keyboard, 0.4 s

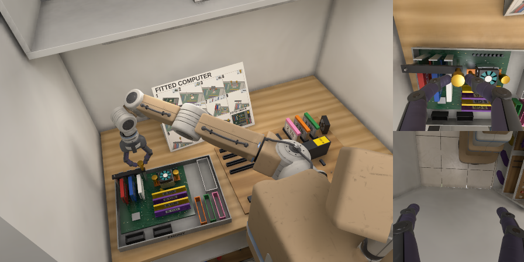R 701 626 68, 0 100 0, -29 0 96, 126, tips 0 -74 146, 0 74 147. L -294 868 662, 0 100 1, 96 0 29, 21, tips 0 18 147, 0 -19 147. Base. Camera 1006, -6 73 68, 100 9 0

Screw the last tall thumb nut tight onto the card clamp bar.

L> f1 e23 x17 thumb 0 -7 -3 index 0 9 -3
